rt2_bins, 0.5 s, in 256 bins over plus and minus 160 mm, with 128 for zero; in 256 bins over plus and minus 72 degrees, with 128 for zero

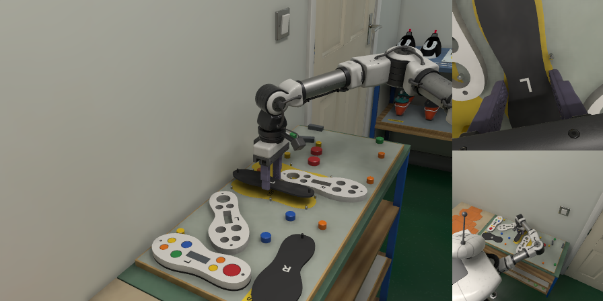R 674 251 59, 1 1 -100, -42 91 0, 50. Base. Camera -97 833 623, 78 -45 -44, -53 -85 -5

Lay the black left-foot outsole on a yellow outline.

0 128 127 109 128 128 128 76 128 128 128
